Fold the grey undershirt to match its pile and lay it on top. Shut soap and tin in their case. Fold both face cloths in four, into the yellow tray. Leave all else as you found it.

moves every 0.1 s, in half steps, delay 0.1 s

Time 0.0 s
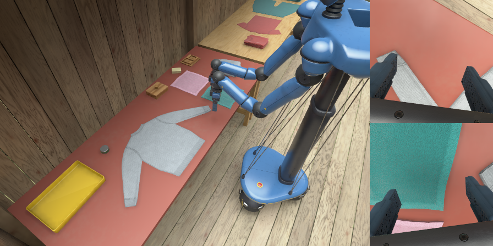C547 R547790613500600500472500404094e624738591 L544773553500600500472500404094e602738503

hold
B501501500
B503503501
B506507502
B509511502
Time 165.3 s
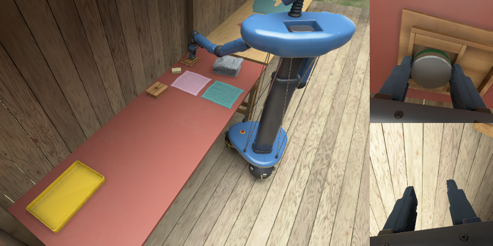C547 R749830709506599515406501533044e716788627 L510804760490599507445500416055e565752694

hold
L500500500500498500510
L500500500500498500504
L500500500500500500514
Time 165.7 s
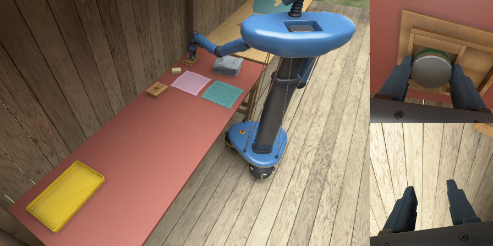C547 R749830709506599515406501533044e716788627 L510804760490599507446500416055e565753693

hold
L500496500500500500508
L500480500500504500500
L500462500500506500500
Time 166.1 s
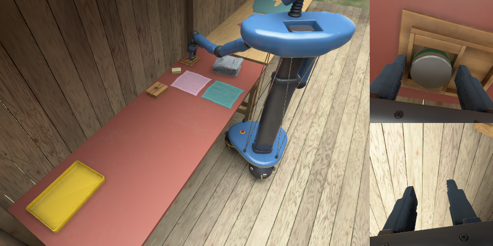C547 R749830709506599515406501533044e716788627 L510803760490599507445500416073e565753693

L501460497500506500500
L501466497500506500500
L499480498
hold
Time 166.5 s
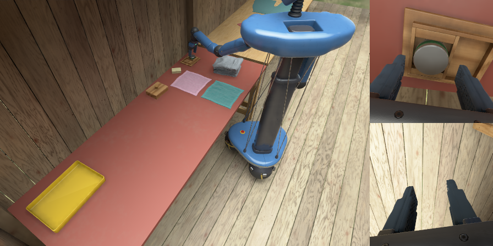C547 R749830709506599515406501533044e716788627 L510795759490599507442500419073e565752694

hold
hold
L493494488498506501504
L483490475497514499509
L472486461497520499500
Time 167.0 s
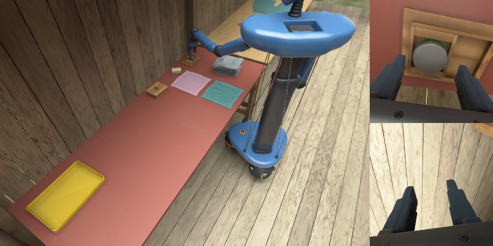C547 R749830709506599515406501533044e716788627 L509795758490599507440499420073e564752693

L464484449496526500507
L460484442495530499500
L456486440495532499503
L455488438495532499500
